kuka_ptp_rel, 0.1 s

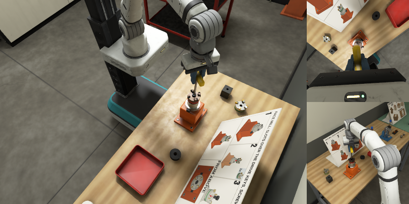R joints 22 19 84 0 77 -165, 556 -196 283, 0 0 -100, -59 -81 0, 17. Torso joints 416. Base. Camera 743 -632 864, -37 39 -84, 80 60 -8

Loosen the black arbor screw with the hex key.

PTP_REL {A1 0.11, A2 0.08, A3 -0.14, A4 0.12, A5 0.06, A6 11.26}
GRIP(0.4)
